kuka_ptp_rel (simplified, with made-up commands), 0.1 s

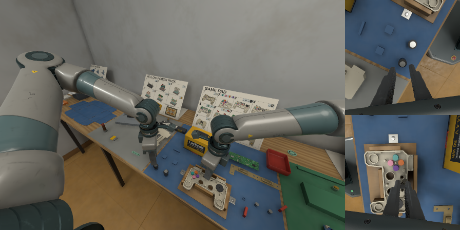R joints 104 17 -106 123 -85 73 -148, 441 -9 54, 0 0 -100, 95 -33 0, 11. L joints 121 49 -123 140 96 -69 20, 408 236 80, 0 0 -100, -90 -44 0, 31. Torso joints 603. Base. Camera 137 35 545, 77 31 -56, 38 -93 0

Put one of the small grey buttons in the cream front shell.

R: PTP_REL {A1 -0.18, A2 -0.06, A3 -0.11, A4 -0.02, A5 -0.24, A6 -0.06, A7 0.09}
R: GRIP(9.3)
